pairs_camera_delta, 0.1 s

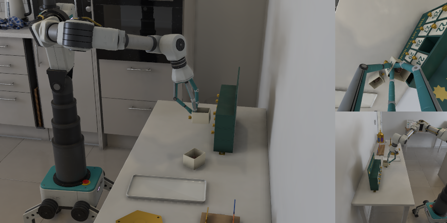R 102 0 1715, 28 87 42, 94 -15 -31, 0, tips 0 -4 197, 3 5 199, -3 5 199. Base. Camera 879, 0 -91 -42

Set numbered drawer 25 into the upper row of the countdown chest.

position x=+11 y=+1 z=-5 rotation rx=+0.6 ry=+0.5 rz=-0.2 grip=+81 thumb thumb_x=+0 thumb_y=+40 thumb_z=-22 index index_x=-48 index_y=-31 index_z=-37 middle middle_x=+48 middle_y=-31 middle_z=-38 | base forward=+0 left=+0 turn_left=+0.0
